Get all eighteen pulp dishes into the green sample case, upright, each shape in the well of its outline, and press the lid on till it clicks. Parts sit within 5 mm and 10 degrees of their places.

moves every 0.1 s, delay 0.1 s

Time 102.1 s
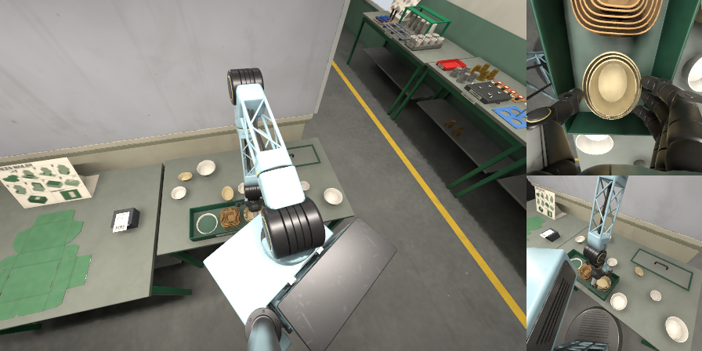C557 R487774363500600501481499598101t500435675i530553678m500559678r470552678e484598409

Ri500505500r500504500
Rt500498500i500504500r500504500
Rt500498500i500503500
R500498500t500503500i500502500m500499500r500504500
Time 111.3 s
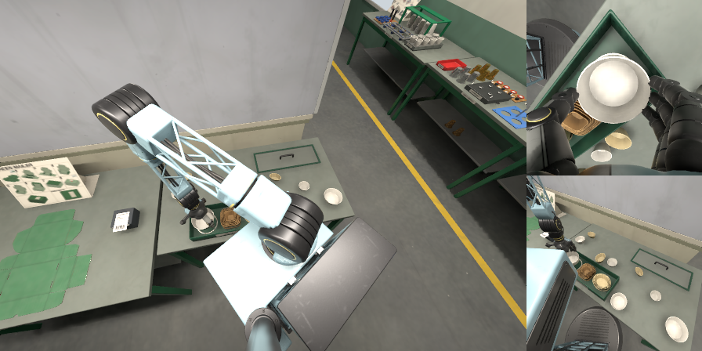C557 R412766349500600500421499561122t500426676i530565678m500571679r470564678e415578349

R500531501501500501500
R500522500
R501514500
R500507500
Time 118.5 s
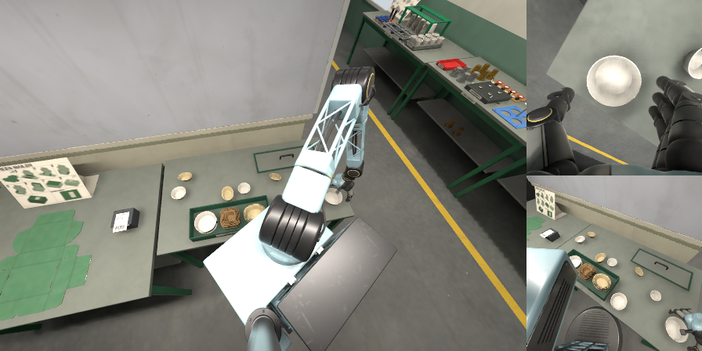C557 R616769391498600500424498565137t500419676i530579678m500579678r470579679e574592398

R500500500
hold
hold
R499501500t500501500i500501500r500501500
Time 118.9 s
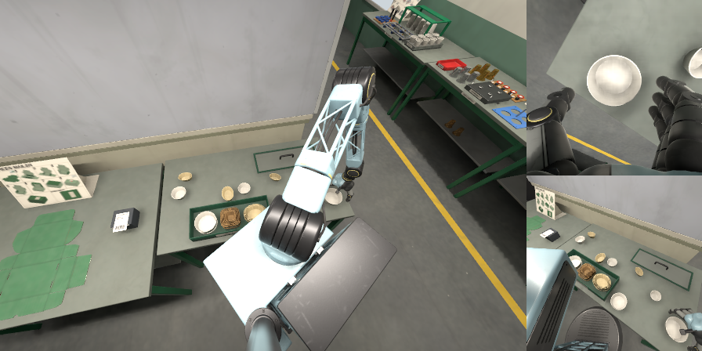C557 R616769392499600501424499565137t500419676i530579678m500579678r470579679e574592398

R498509500t500505500i500497500m500496500r500498500
R498519499t500506500i500496500m500495500r500496500
R498523499t500504500m500495500
R499522499t500502500i500496500m500495500r500497500e511518498
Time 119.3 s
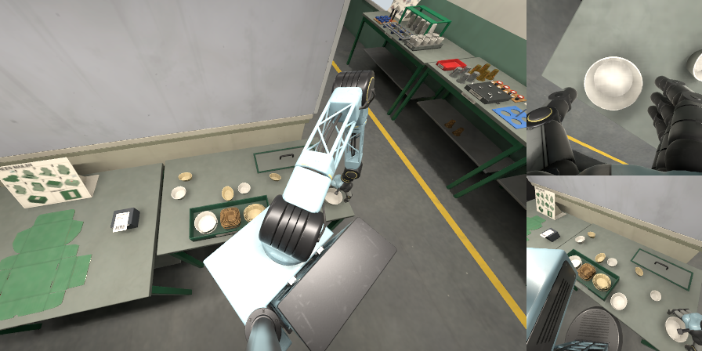C557 R616774391499600501424499565129t500423676i530576678m500575678r470577679e575595399

R499516499t500501500i500496500m500495500r500497500
R500512499t500502500i500496500m500495500r500497500
Rt500502500i500496500m500495500r500497500
Rt500503500i500496500m500495500r500497500
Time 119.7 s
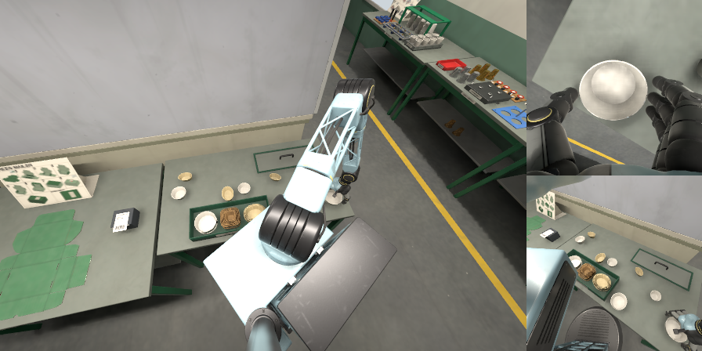C557 R616780391499600501424499565122t500425676i530572678m500570678r470573679e578601398

Rt500503500i500496500m500495500r500497500
Rt500503500i500496500m500495500r500496500
Rt500498500i500496500m500500501
Rt500498500i500496500r500496500
Ri500496500r500496500
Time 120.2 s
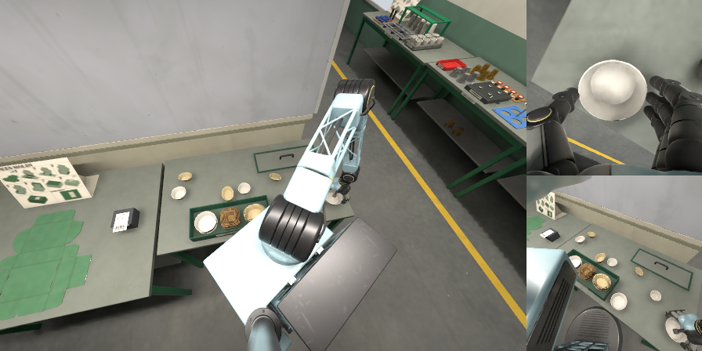C557 R616780391499600501424499565117t500426676i530566678m500567678r470569679e578601398

Ri500496500m500501500
Ri500496500r500496500
Ri500495500m500502500r500496500
Ri500495500r500496500
Ri500495500r500496500
Ri500495500m500502500r500496500
Ri500501500r500496500
Ri500501500m500502499r500496500
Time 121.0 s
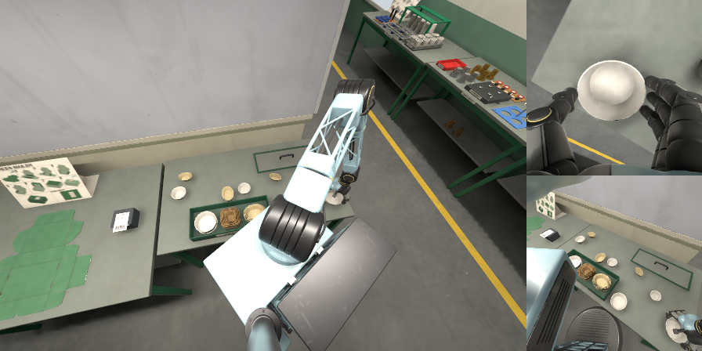C557 R616780391499600501424499565122t500425676i530557678m500569679r470560678e578601398

Rr500496500
Rr500496500
Rm500501500r500496500
Rt500509500i500499500m500498500r500499500
Rt500512501i500497500m500497501r500499500
Rt500512501m500496501r500498500
Ri500495500m500497501r500494500
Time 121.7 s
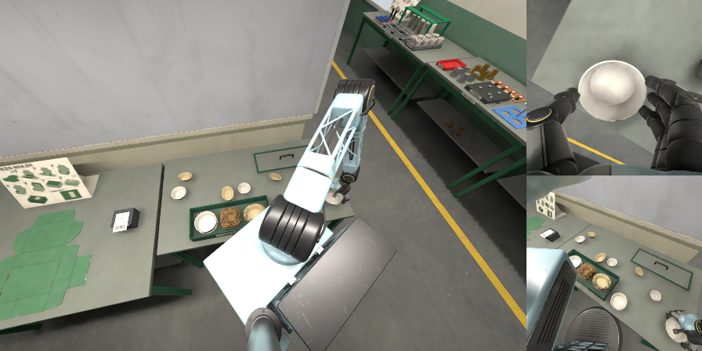C557 R616780391499600501424499565117t500429676i530559678m500569678r470559678e578601398

Rt500508500m500498500
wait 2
R500489500
R499476500
R497461499
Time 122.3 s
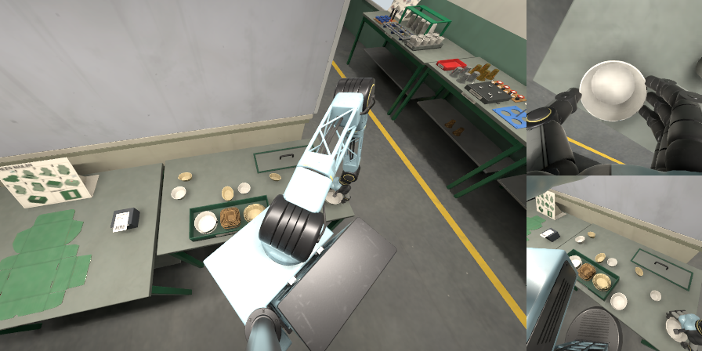C557 R616777391499600501424499565113t500431676i530559678m500567679r470558678e578600398

R491454498
R478456495e484454494
R462465492e485458493
R451479489e487468494
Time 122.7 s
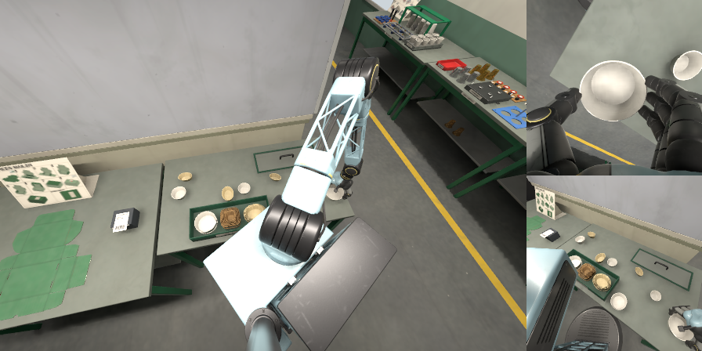C557 R610760390499600501424499565113t500431676i530559678m500567679r470558678e572584397

R447491489e481483502
R444499488499499501500e466496513
R442501488e449504522
R440501487500499500500e439507524
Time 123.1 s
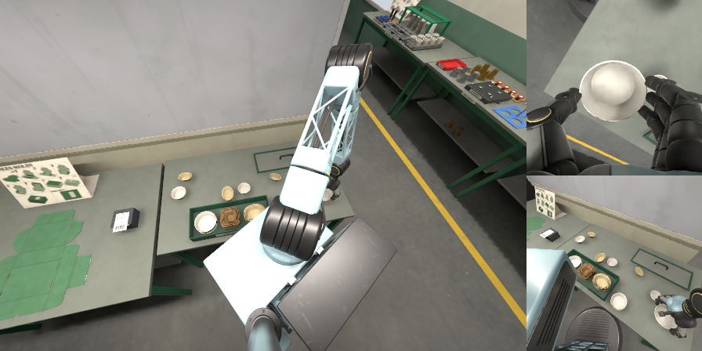C557 R588756386499600501424498565113t500431676i530559678m500567679r470558678e563575398

R441501486e437508521
R442500486e437508517
R442500487e437508513
R441500488e437507509
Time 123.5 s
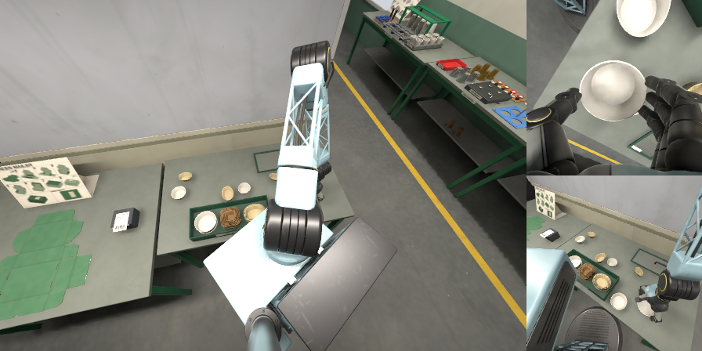C557 R564756381499600501423498564113t500431676i530559678m500567679r470558678e537578406

R441501487499499501500e438507505
R441500487e438505501
R441500487500499500500e439504497
R441500487e439503494
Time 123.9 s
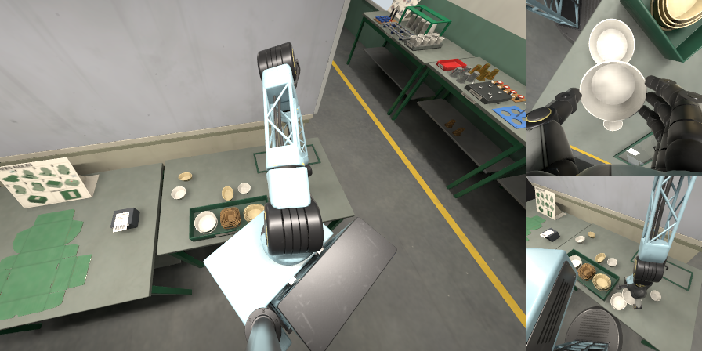C557 R541756376499600501423499564113t500431676i530559678m500567679r470558678e511581409

R441500487500499500500e440502490
R441500487e441500487
R441500488e443499483
R442500487500499501500e444497480
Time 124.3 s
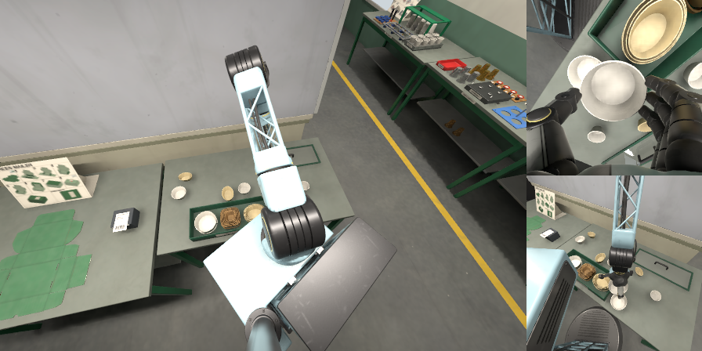C557 R517757371499600501422499563113t500431676i530559678m500567679r470558678e486582405

R442500487e446496477
R442500487e448495474
R441499488e452492472
R441500488e455491470
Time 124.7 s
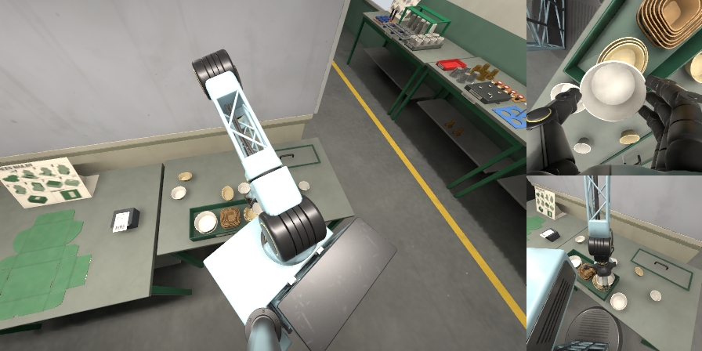C557 R493757366499600501422499563113t500431676i530559678m500567679r470558678e463580396

R441500487e457491468
R442500487500499500500
R442499487
R442499488500499501500
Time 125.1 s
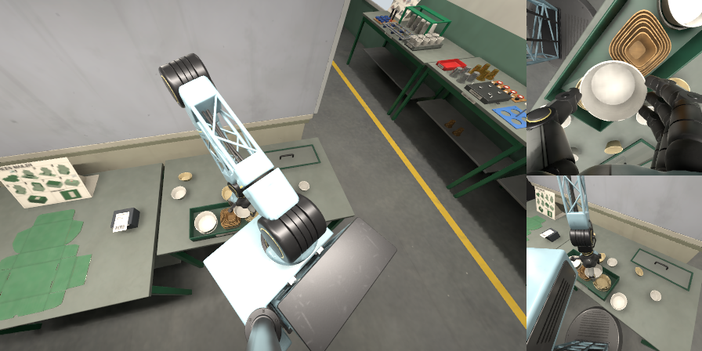C557 R469757361499600501422499562113t500431676i530559678m500567679r470558678e445577382

R442499487
R441500488
R441500487500499500500
R442500487
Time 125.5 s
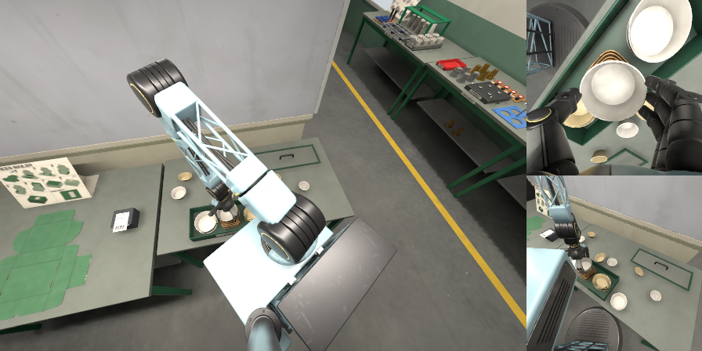C557 R445757356499600501421498562113t500431676i530559678m500567679r470558678e432573368

R442499487
R445502488
R449506489
R461513492
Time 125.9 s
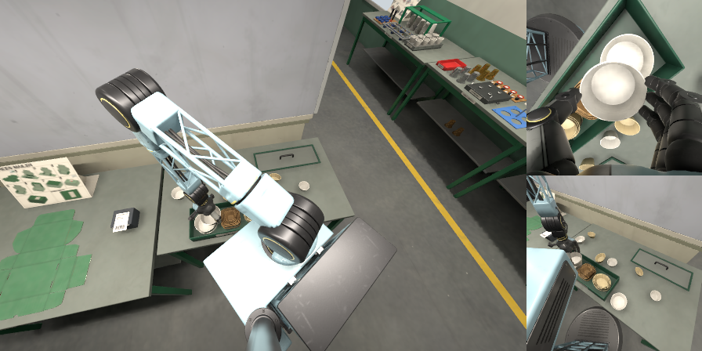C557 R422757351499600501421499561113t500431676i530559678m500567679r470558678e421571353

R475518495500499501500
R489515498
hold
hold
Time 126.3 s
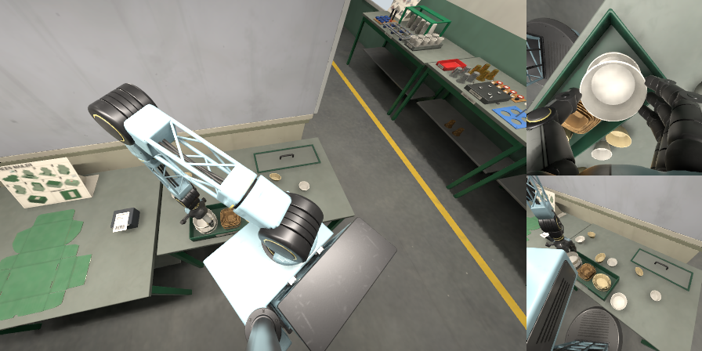C557 R413763349499600501421498561113t500431676i530559678m500567679r470558678e415577347

hold
R500500500500500500500
R500500500
hold
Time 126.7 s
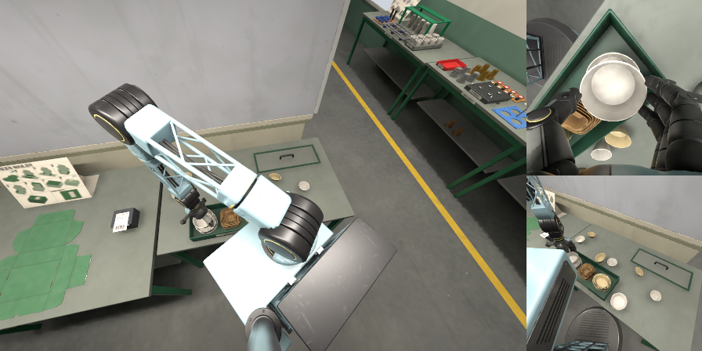C557 R413763349499600501421498561113t500431676i530559678m500567679r470558678e415578348

hold
R500509500
R500519500
R500524499500500499500
R499521499
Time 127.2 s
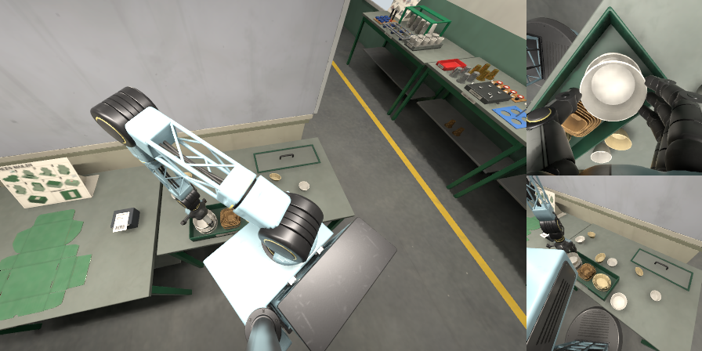C557 R413767349499600501421498561113t500431676i530559678m500567679r470558678e414581348

R500515499
R500510500
hold
hold
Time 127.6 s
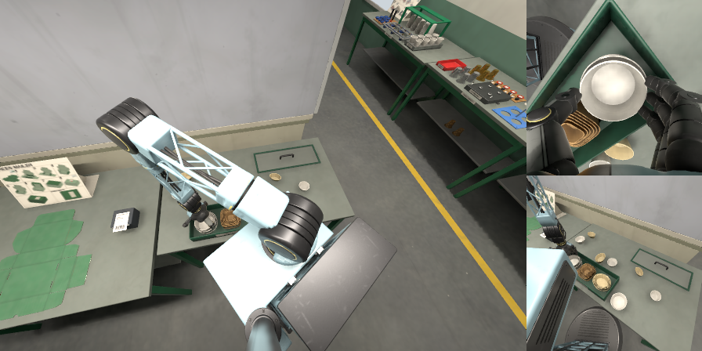C557 R413773349500600501421499561113t500431676i530559678m500567679r470558678e412588348

hold
hold
Rt500497500i500505500m500505500r500505500
Rt500496500
Rt500495499m500505499
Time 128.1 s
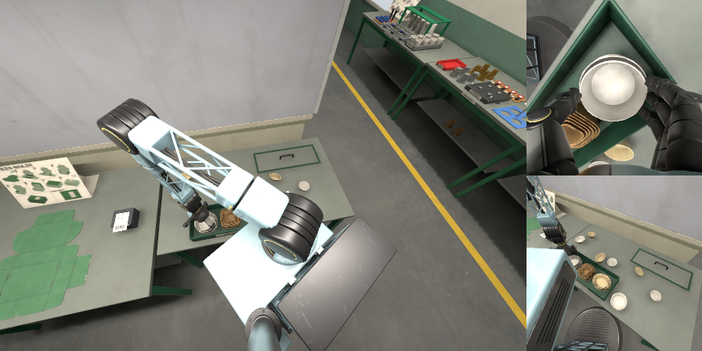C557 R412774349499600501421499561114t500431676i530559678m500567679r470559678e412588348

Ri500505499m500504499r500505499
Rt500498500r500505500
Rt500500501i500504500m500502500
Rt500501501r500503500
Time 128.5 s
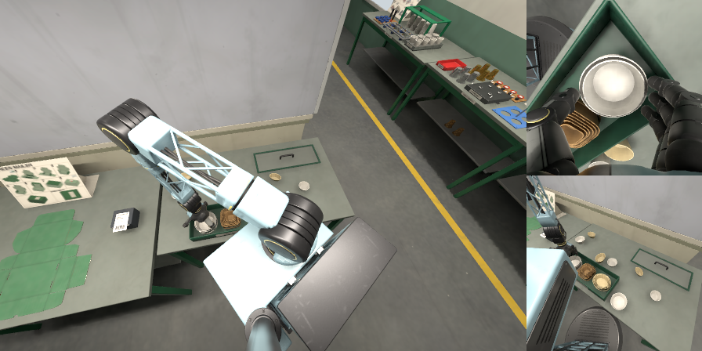C557 R412774349499600501421499561123t500427675i530565678m500573678r470565678e412588348

Rt500500501m500501500r500503500
Rt500499500i500502500m500501500
hold
Rt500498500i500502500m500501500r500502500
Rm500501500
R501498500t500499500i500503500m500497500r500503500
R502487500i500504500m500498500r500503500
R507474501
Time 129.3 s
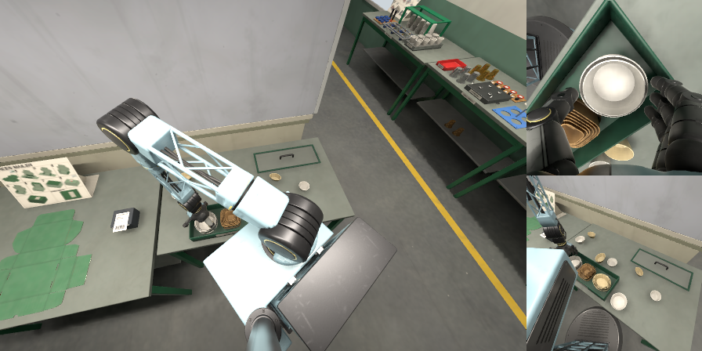C557 R413773349499600501421499561126t500425676i530570678m500574678r470571678e412588348

R522470503500501500500
R540476504499502500500
R552487505499503500500
R557495506500503500500
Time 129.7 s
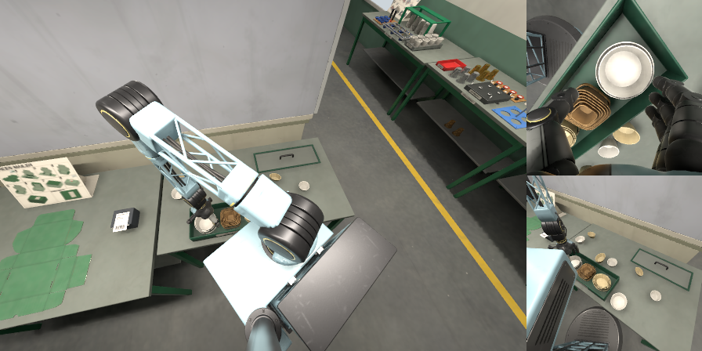C557 R423763350499600501422499562125t500425676i530573678m500573678r470573678e417578352

R559500505500503500500
R559500505500503500500
R560501506499504500500
R560500506499504499500
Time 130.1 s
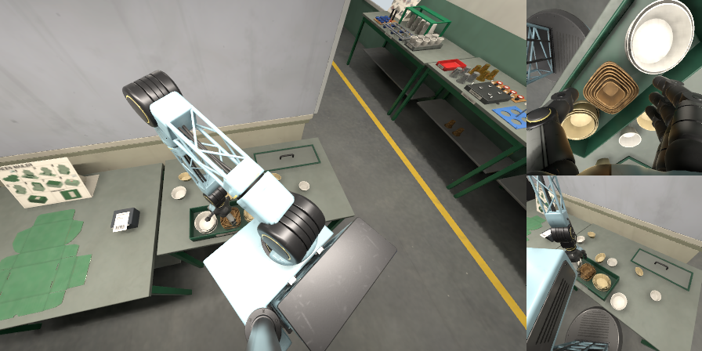C557 R447762352498600501424498565125t500425676i530573678m500573678r470573678e426579365

R560500506500503499500
R558500505500503500500
R559501505500503500500
R559501506500503500500
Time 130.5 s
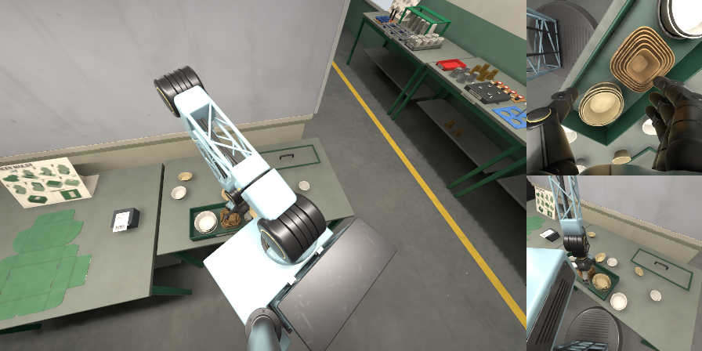C557 R472762354499600501428499569125t500425676i530573678m500573678r470573678e439584381

R559500506500503500500
R559500505500504500500
R560500505500504499500
R559500506500503499500
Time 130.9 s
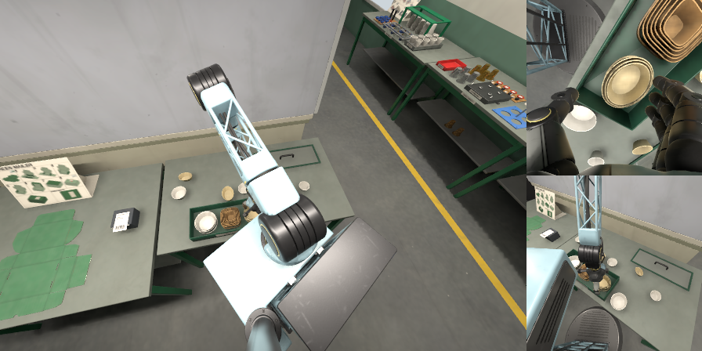C557 R495762356498600501431498572125t500425676i530573678m500573678r470573678e457590395

R558500506500503500500
R558501505500503500500
R557505505500503500500
R551508505500503499500
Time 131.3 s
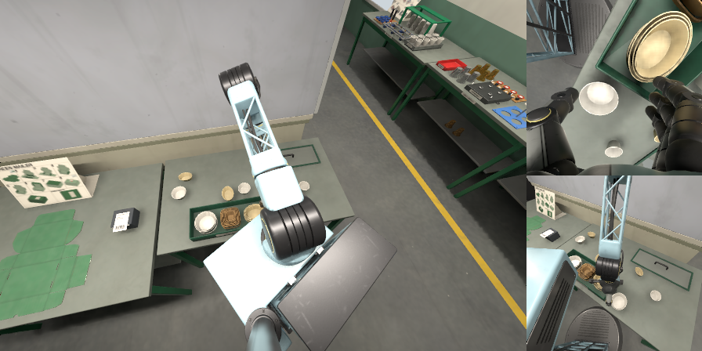C557 R519762358499600501434498575125t500425676i530573678m500573678r470573678e479595407

R537514504
R523517502
R510513501500501500500
hold
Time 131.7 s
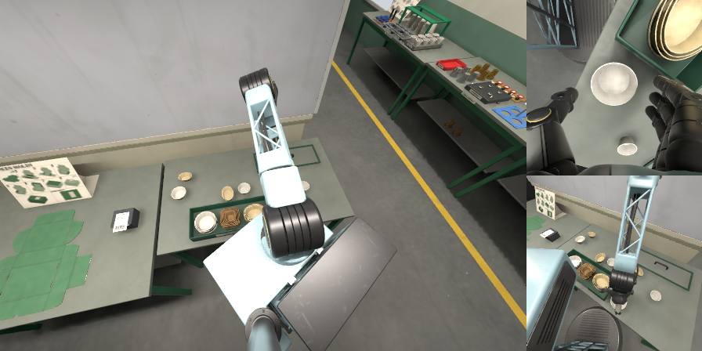C557 R533768359499600501436499576125t500425676i530573678m500573678r470573678e495602412

hold
hold
hold
R499510502t500504500i500496500m500496500r500497500e492512500
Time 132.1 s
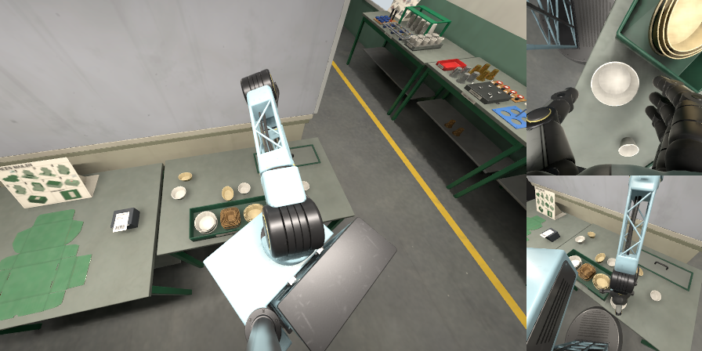C557 R533769359499600501436499577125t500425676i530573678m500573678r470573678e496604413

R499520503500499500500t500506500i500495500m500494500r500495500e491522501
R499525503i500495500e494525502
R499521502t500503500i500494500m500494500r500495500e499522501
R500516501501500499500t500502500i500494500m500494500r500495500e499516501
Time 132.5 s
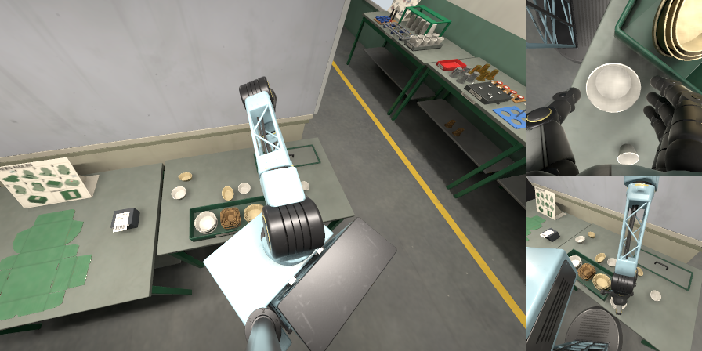C557 R533776360499600500435499576115t500430676i530568678m500568678r470568678e494610413

R500511500i500494500m500494500r500495500e499513500
R500507500t500503500i500494500m500494500r500495500e497508500
Rt500503500i500494500m500494500r500495500e499503500
R500500500t500504500i500494500m500494500r500495500
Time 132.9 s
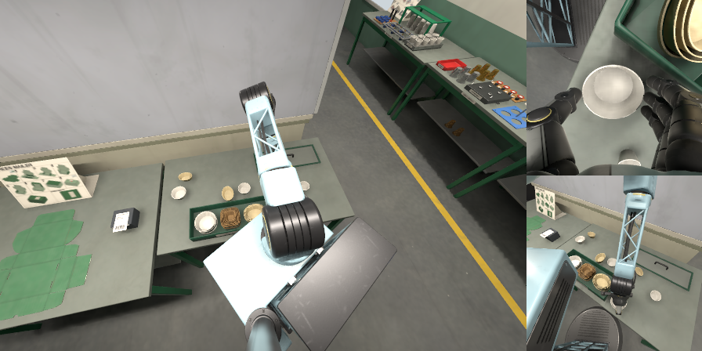C557 R533780361500600501435499576106t500432676i530561678m500561678r470563678e494616413

Rt500502500i500494500m500499500r500495500
Rt500499500i500494500r500495500
Rt500499500i500495500r500495500
Ri500495500r500495500
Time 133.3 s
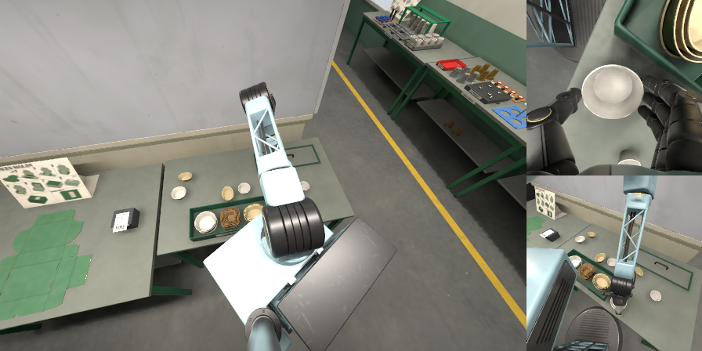C557 R533781360500600501435499576105t500432676i530554678m500560678r470557678e494616413

Ri500495500r500495500
Ri500499500r500495500
Rr500495500
Ri500501500r500495500
